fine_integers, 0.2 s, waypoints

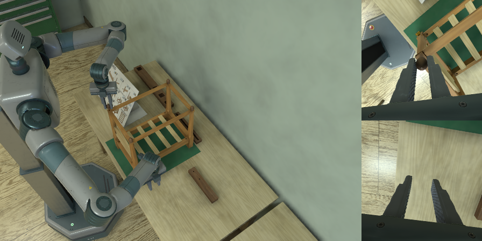R 501 -402 970, 0 0 -100, 95 30 0, 38. L 362 20 1171, 0 0 -100, 98 -22 0, 21. Base. Camera 412 -1089 2448, 19 57 -80, 96 -29 2
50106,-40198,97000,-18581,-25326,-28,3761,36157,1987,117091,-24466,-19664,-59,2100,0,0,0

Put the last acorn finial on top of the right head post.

50096,-40191,97010,-18579,-25329,-27,3761,36208,1983,116423,-24475,-19592,-113,35,-10,-3,2
